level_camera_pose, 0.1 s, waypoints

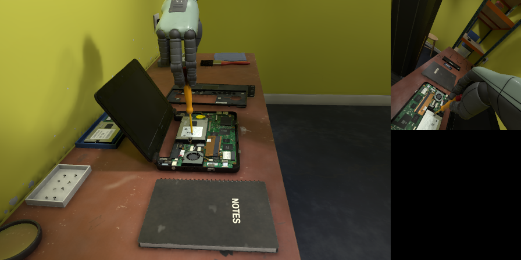R -24 191 572, -1 100 -7, -17 -7 -98, 4, tips 19 45 148, 31 66 149, 8 70 150, -14 52 67. Camera 359, -2 49 87, 100 4 0
R494548393499600493483493402004t500500500i500500500m500500500r500500500

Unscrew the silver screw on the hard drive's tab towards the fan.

R495548393494600494440492421000t501515495i498493498m500489495
